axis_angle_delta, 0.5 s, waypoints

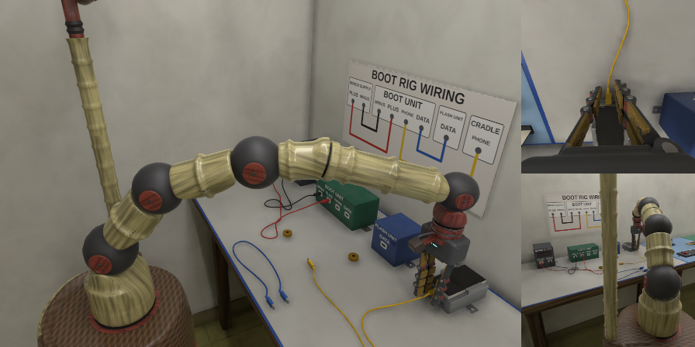R 804 -57 869, -1 0 -100, -41 91 1, 26. Base. Camera 413 -717 1529, -1 89 -45, 100 0 -2

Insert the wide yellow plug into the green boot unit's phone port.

position: -2.2 0.0 3.0; rotation: 0.09 0.23 0.97 3.1; gripper: 1.7
base: 0.0 0.0 0.0
